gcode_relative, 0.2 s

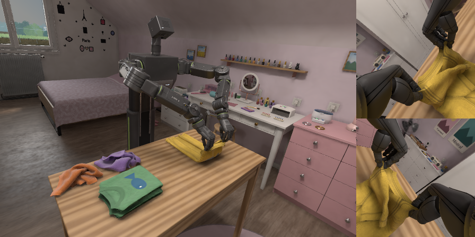R 615 -68 910, 4 1 -100, 94 33 4, 0, tips 12 31 104, 18 41 105, 2 39 106, -10 37 101, -24 40 92. L 615 68 909, 4 -2 -100, -94 35 -4, 0, tips 11 -29 105, 14 -41 105, 4 -40 105, -10 -38 102, -23 -40 92. Base. Camera 1100 -755 1387, -67 64 -37, 67 74 8

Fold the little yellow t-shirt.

T1 G91 G1 X1.4 Y0.3 Z-1.7
T2 G91 G1 X1.4 Y-0.2 Z-0.8
